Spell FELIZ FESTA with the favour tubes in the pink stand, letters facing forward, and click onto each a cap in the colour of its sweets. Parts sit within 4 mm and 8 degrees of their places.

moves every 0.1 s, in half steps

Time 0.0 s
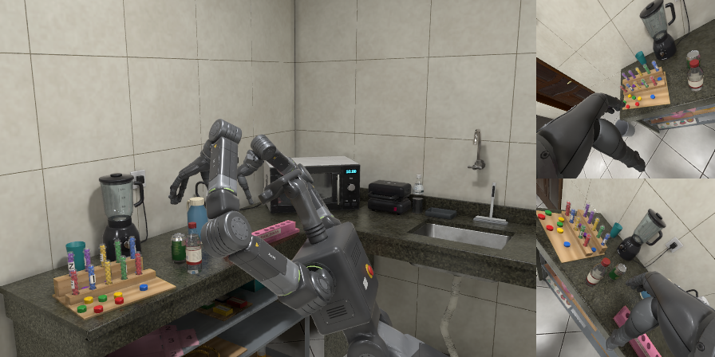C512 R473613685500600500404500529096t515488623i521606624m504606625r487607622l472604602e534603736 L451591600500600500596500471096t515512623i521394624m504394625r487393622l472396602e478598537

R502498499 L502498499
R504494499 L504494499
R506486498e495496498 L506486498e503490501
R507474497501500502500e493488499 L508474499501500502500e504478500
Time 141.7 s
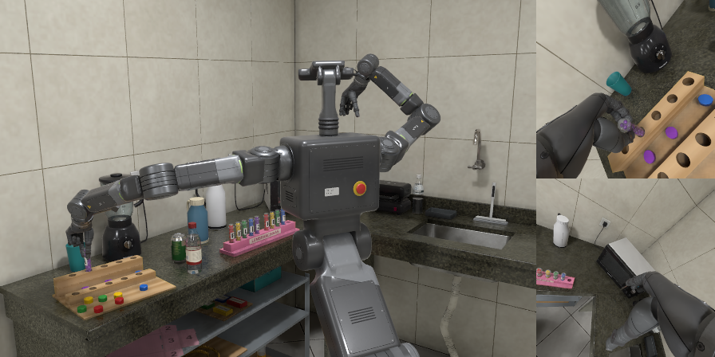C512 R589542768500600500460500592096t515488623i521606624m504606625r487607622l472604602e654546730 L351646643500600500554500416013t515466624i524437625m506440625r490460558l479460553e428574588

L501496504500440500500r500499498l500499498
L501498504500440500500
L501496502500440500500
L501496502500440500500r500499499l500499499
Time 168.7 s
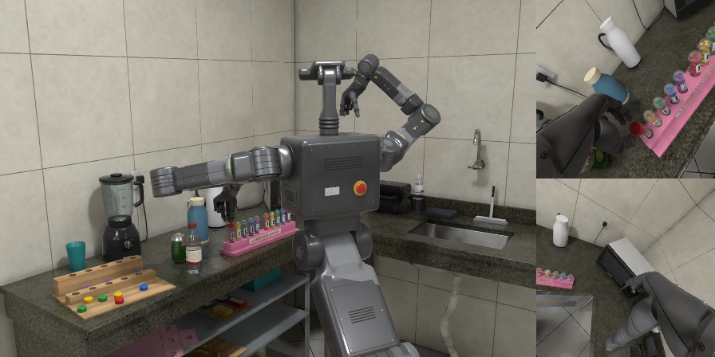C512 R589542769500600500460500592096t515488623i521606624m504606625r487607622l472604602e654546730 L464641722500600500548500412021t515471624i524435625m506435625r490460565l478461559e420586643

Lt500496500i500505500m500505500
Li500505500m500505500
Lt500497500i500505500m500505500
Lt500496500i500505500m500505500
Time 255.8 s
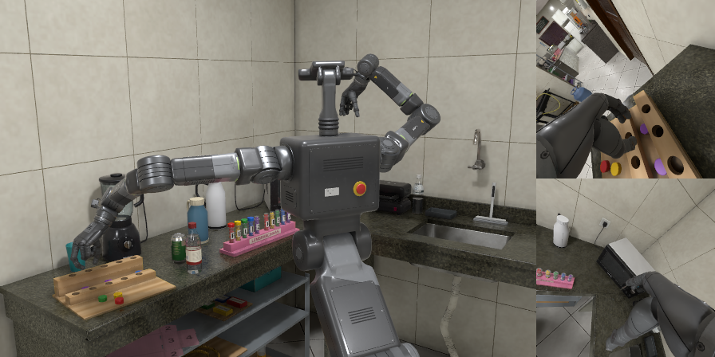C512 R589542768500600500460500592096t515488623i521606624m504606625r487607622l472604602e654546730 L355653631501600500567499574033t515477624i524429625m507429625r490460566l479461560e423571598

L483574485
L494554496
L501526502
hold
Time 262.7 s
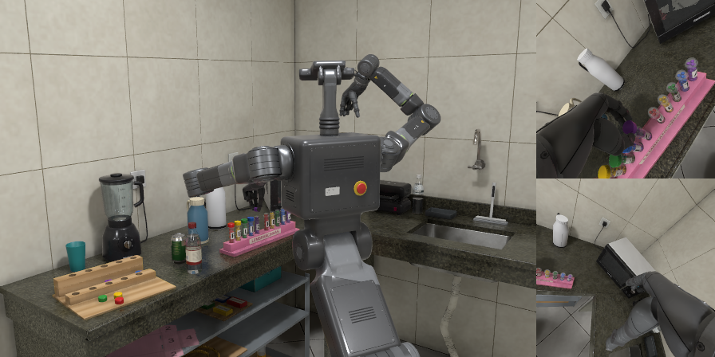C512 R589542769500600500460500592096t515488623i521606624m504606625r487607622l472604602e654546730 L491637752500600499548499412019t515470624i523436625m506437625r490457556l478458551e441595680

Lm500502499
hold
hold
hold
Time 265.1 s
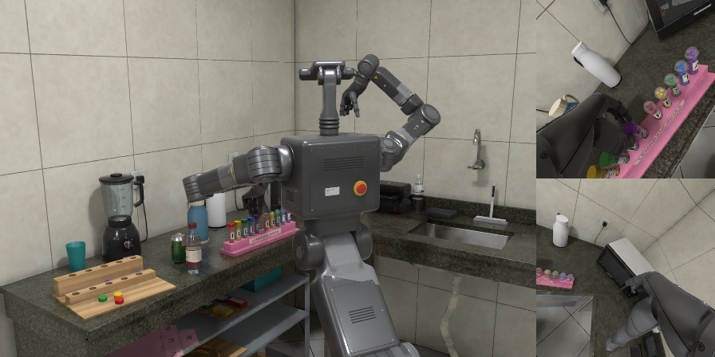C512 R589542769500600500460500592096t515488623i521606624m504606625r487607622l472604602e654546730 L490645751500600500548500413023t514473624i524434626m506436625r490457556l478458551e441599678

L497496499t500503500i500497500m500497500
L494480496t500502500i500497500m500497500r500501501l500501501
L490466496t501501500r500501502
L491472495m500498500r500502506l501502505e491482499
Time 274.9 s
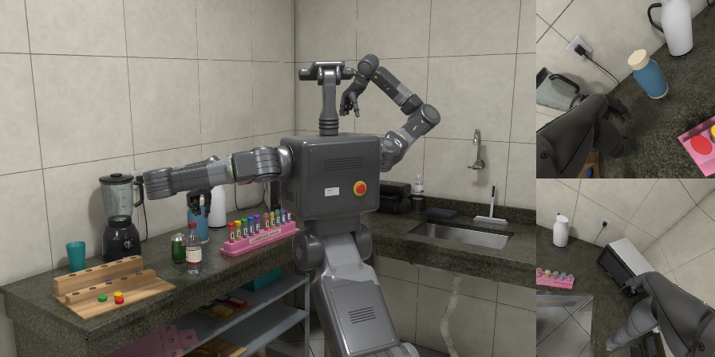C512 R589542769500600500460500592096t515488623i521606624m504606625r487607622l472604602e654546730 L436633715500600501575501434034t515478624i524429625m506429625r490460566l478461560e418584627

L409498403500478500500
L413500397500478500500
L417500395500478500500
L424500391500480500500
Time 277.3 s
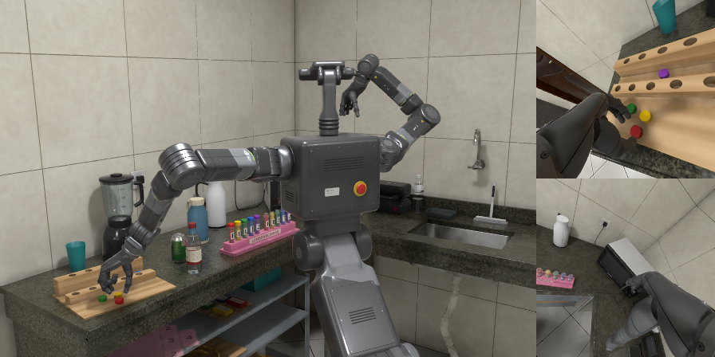C512 R589542768500600500460500592096t515488623i521606624m504606625r487607622l472604602e654546730 L386663610500600501599500490034t515478624i524429625m506429625r490460566l478461560e448560565

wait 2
L501498504
L502498506
hold
L500498504
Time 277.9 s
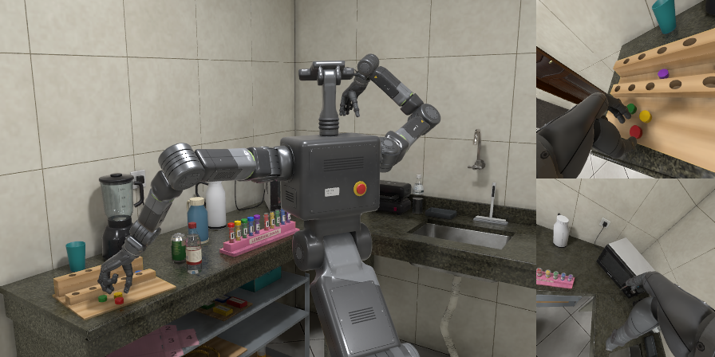C512 R589542768500600500460500592096t515488623i521606624m504606625r487607622l472604602e654546730 L386663610500600501599500490034t515478624i524429625m506429625r490460566l478461560e448560565

hold
hold
L501508502
L503518501
L503524501
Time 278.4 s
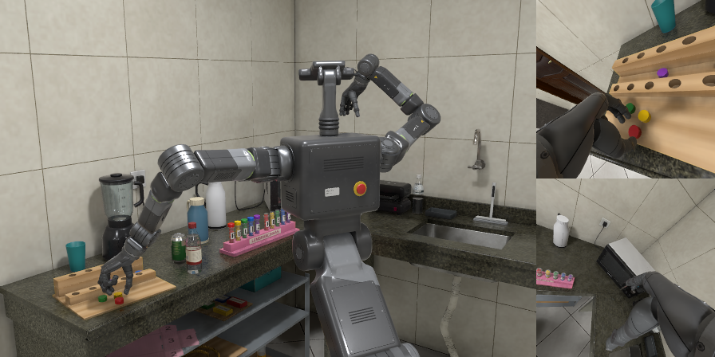C512 R589542768500600500460500592096t515488623i521606624m504606625r487607622l472604602e654546730 L386665610500600501599500490034t515478624i524429625m506429625r490460566l478461560e447562565

L501526502
L501524502
L500520500
L501512502497500499500
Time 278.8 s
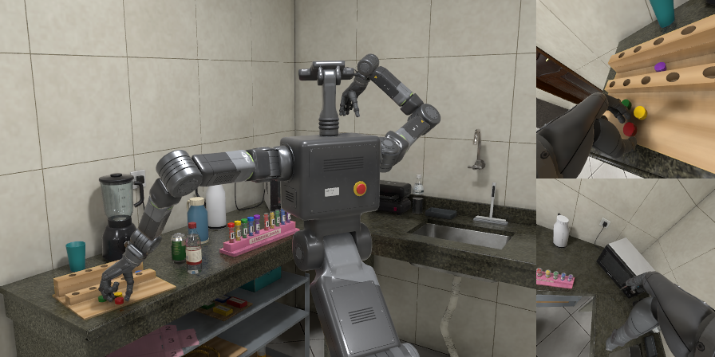C512 R589542768500600500460500592096t515488623i521606624m504606625r487607622l472604602e654546730 L386670610500600501599500490034t515478624i524429625m506429625r490460566l478461560e446565566

L501504502
hold
hold
hold
Lt500496500i500504500m500505500
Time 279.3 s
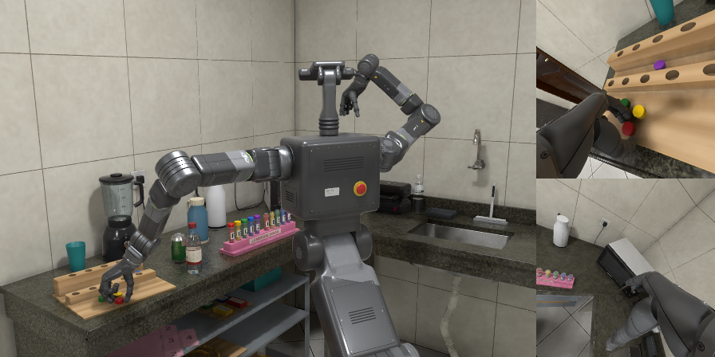C512 R589542768500600500460500592096t515488623i521606624m504606625r487607622l472604602e654546730 L386671610500600500599500490033t515477624i524429625m506429625r490460566l478461560e445565567

Li500509500
Lt500496500i500504500m500505500
Lt500496500i500504500m500505500
Li500503500
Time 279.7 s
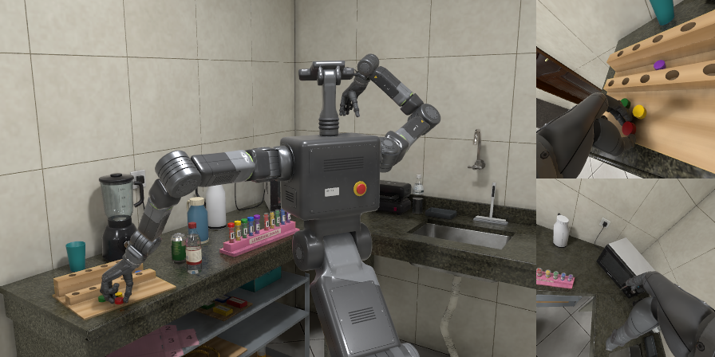C512 R589542768500600500460500592096t515488623i521606624m504606625r487607622l472604602e654546730 L386671610500600500599500490023t515473624i524435625m506435625r490460566l478461560e445565567

Lt500499500m500501500
Lt501492498i499502499m500504498r500500499l501499499
Lt502482495i498506498m500508497r500500497l501500497
L501488502m500508497l501500497
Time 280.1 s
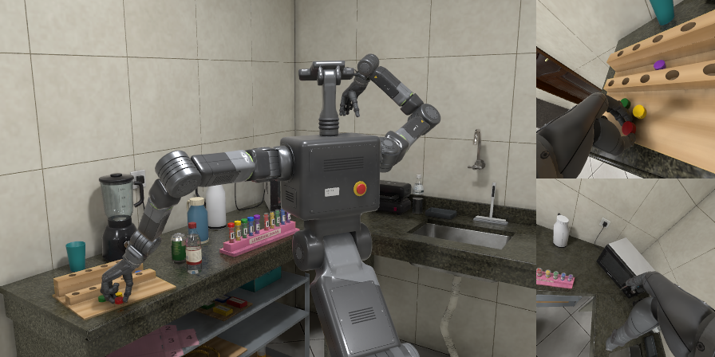C512 R589542768500600500460500592096t515488623i521606624m504606625r487607622l472604602e654546730 L386671610500600500599500490019t515471624i523437625m506436625r490460564l479461558e445565567

L501472504501500502500i499507498m500508497r500500497l501500497
L503444507t501486496r500500497l501500497
L507418512500502500500t500487496
L514396524500504500500t500488496i499506498r500500497l500500498
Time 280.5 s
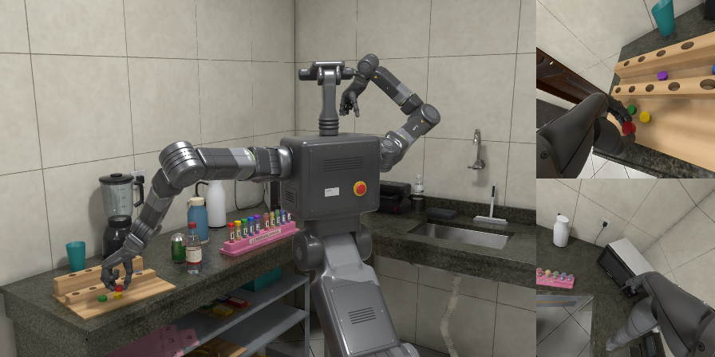C512 R589542768500600500460500592096t515488623i521606624m504606625r487607622l472604602e654546730 L386661611500600500599500490019t515470624i524437625m506436625r490460561l480461555e448559565

L522384543500506500500t501486496i499507498l500500498
L532386565500510500500t501485496m499509497r500499497
L541398581500512500500t502482495i499508498m499510496l500499498
L549412595500514500500
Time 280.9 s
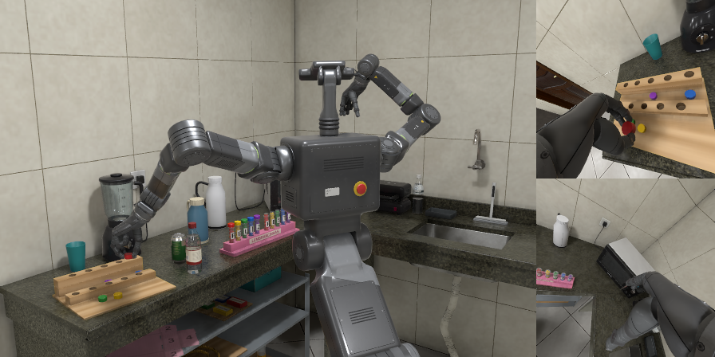C512 R589542768500600500460500592096t515488623i521606624m504606625r487607622l472604602e654546730 L394637624499600500598501483018t515470624i524437625m506437625r491459558l479460552e453545565

L554428601499516498500t501483495m500509496r499499499e496484510
L558440608499518498500t501485496i499507498r499499499l500499499
L561450614502518499500
L563462615502518499500t501486496i499506498m500508497r500499499l500499499
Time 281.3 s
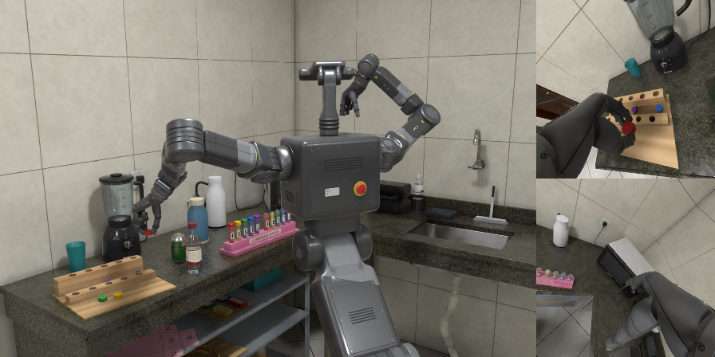C512 R589542768500600500460500592096t515488623i521606624m504606625r487607622l472604602e654546730 L405626645499600500596501471019t515471624i524437625m506437625r490458557l478459551e450544568

L567468618500520500500t501487496m500507497
L569474619500520500500r500499499l500499500
L571480618500520500500i499505499m500507498
L571484618500520500500
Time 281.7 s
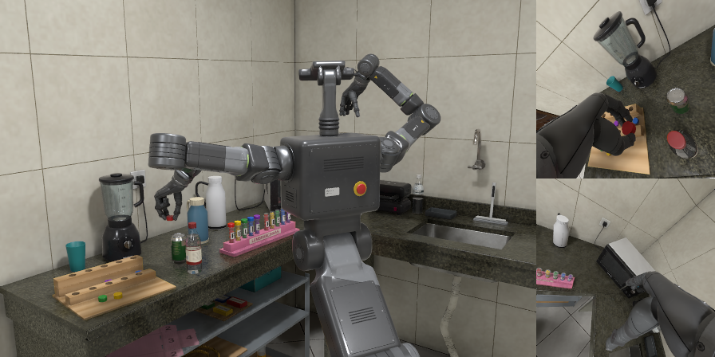C512 R589542768500600500460500592096t515488623i521606624m504606625r487607622l472604602e654546730 L420621669499600500591501458019t515471624i524437625m506436625r490457556l478458551e436553579

L573488617500520500500t501486496i499506498m500507497
L577492616499520498500t500489497i499505498m500507497
L578496613499520498500t500488497i499506498
L580496612500520500500t500489497i499505499e460602654
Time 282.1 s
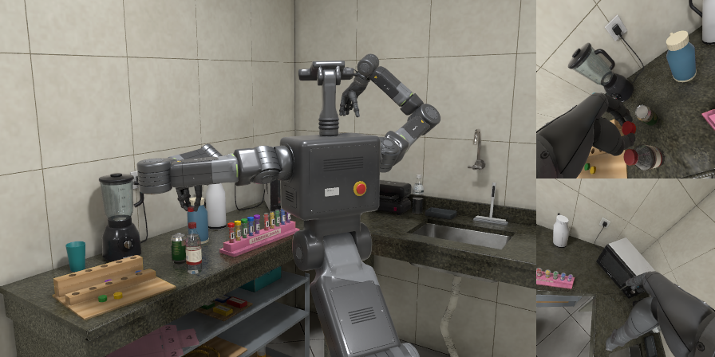C512 R589542768500600500460500592096t515488623i521606624m504606625r487607622l472604602e654546730 L435619691500600500584500446019t515471624i524437625m506437625r490457556l478458551e421573604

L583498611502520499500t500490498i499504499m500506498
L587500609502520499500
L588504607500520500500
L589504604500520500500t501490497
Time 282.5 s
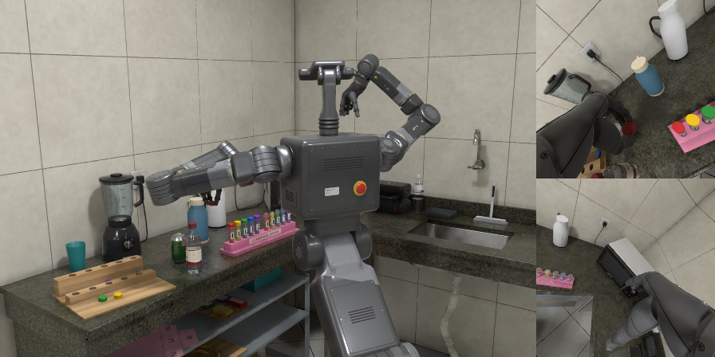C512 R589542769500600500460500592096t515488623i521606624m504606625r487607622l472604602e654546730 L452620713500600500576500435019t514471624i524437625m506436625r490457556l478458551e420589635

L591504604500520500500e537534640
L592506601500520500500e545522628
L593508598503520501500t501491498i499503499m500505498e551516617
L594512596502520499500t501489497i499504499m500506498
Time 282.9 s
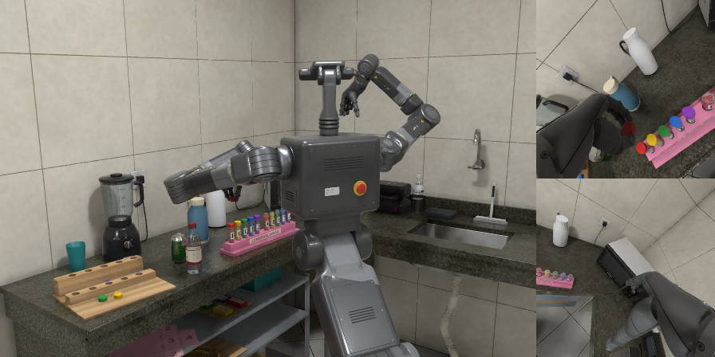C512 R589542769500600500460500592096t515488623i521606624m504606625r487607622l472604602e654546730 L471621734500600500566500425020t515471624i524437625m506436625r490457556l478458551e429595662

L594514594502520499500t501486496i499506498m500507497
L594518594502520499500t501484496m500508497
L596526593502520499500
L587536583502520499500e568508568
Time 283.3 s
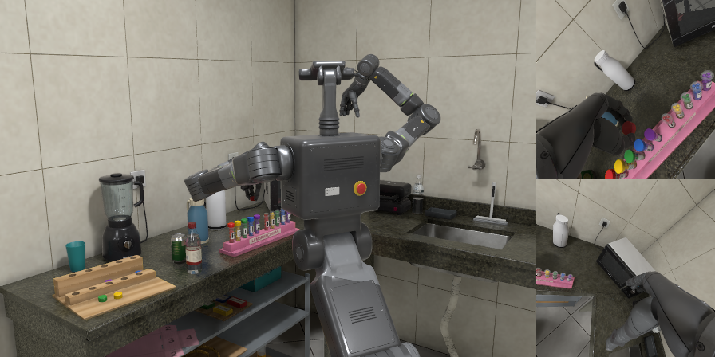C512 R589542769500600500460500592096t515488623i521606624m504606625r487607622l472604602e654546730 L490626753500600499555500417019t515471624i524437625m507436625r490457556l478458551e443597681

L576544571502516499500t501485496
L555548551502512499500
L531546529502508499500t501487496m499508497
L511536511
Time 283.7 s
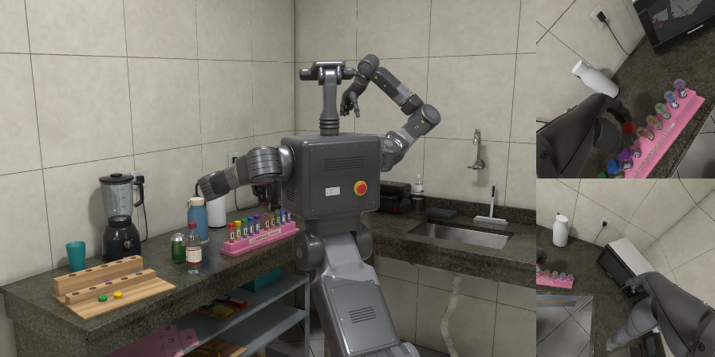C512 R589542769500600500460500592096t515488623i521606624m504606625r487607622l472604602e654546730 L500635763499600500549500413019t515471624i524437625m506436625r490457556l478458551e453600689

L503518501t501490497i499504499m499507497
Lt501492498i499503499m500505498
Lt501491498
Lt500490497m500505498
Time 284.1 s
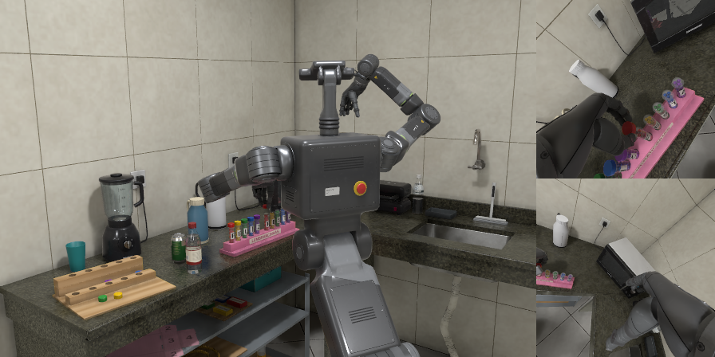C512 R589542769500600500460500592096t515488623i521606624m504606625r487607622l472604602e654546730 L500637763500600500548500413020t515471624i523437625m506437625r490457556l478458551e454601689

Lt500489497i500504499m500506498
hold
L496498495i499505499
L497498493i499505499
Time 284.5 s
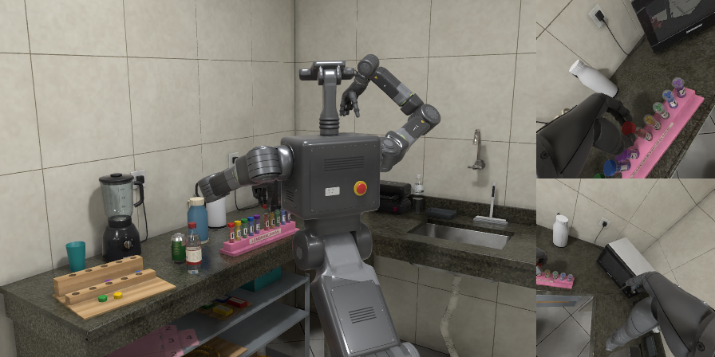C512 R589542769500600500460500592096t515488623i521606624m504606625r487607622l472604602e654546730 L500637763500600500548500413019t515471624i524437625m506436625r490457556l478458551e453601688

hold
hold
hold
L501510497
L501522497
